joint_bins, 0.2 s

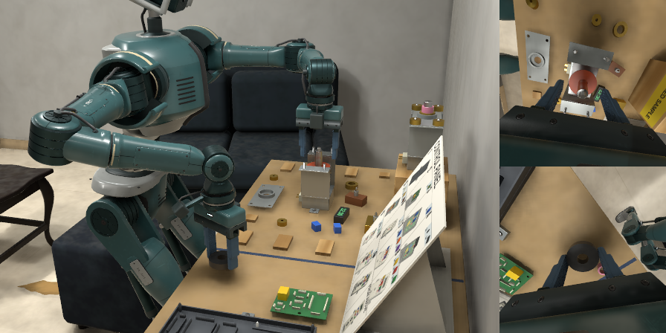R joints 97 90 -114 120 -99 75 -29, 331 -407 42, 1 0 -100, -87 50 -1, 55. L joints 89 9 -86 82 -91 95 -18, 464 -20 145, -1 1 -100, 100 -2 -1, 69. Torso joints 380. Base. Camera 686 -1379 649, -27 89 -37, 96 28 -3

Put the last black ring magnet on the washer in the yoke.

135 111 142 138 140 145 142 106 137 131 134 130 136 137 127 161 128 128 128 128
